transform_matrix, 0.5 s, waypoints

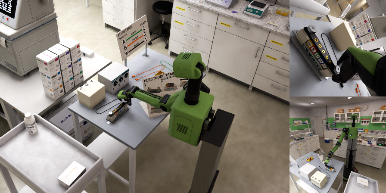R 642 -371 963, 3 -38 -92, 100 7 0, 23, tips 15 20 124, 15 74 125, 6 44 73, -10 41 65. Base. Camera -229 1077 2586, 32 -66 -68, -88 -46 3
matrix: -0.059 0.998 0.027 0.642 0.922 0.065 -0.383 -0.371 -0.384 0.003 -0.923 0.963; gripper: 0.023; thumb: 0.015 0.020 0.124; index: 0.015 0.074 0.125; middle: 0.006 0.044 0.073; ring: -0.010 0.041 0.065
base: 0.000 0.000 0.000

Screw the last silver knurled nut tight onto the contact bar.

matrix: -0.145 0.987 0.070 0.642 0.880 0.161 -0.447 -0.371 -0.452 -0.004 -0.892 0.963; gripper: 0.015; thumb: 0.015 0.027 0.124; index: 0.015 0.067 0.125; middle: 0.006 0.044 0.074; ring: -0.010 0.040 0.066
